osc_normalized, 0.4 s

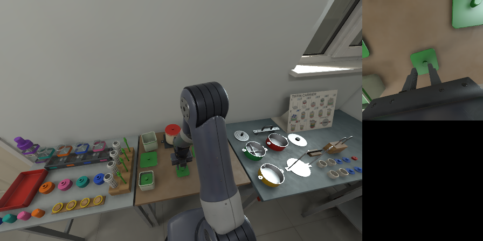R 405 75 55, 0 0 -100, 7 -100 -1, 30. Base. Camera 24 140 769, 73 -12 -67, -16 -99 0

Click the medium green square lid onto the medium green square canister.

[0.007, -0.044, -0.044, 0.000, 0.000, 0.000, 0.46, 0.000, 0.000, 0.000]
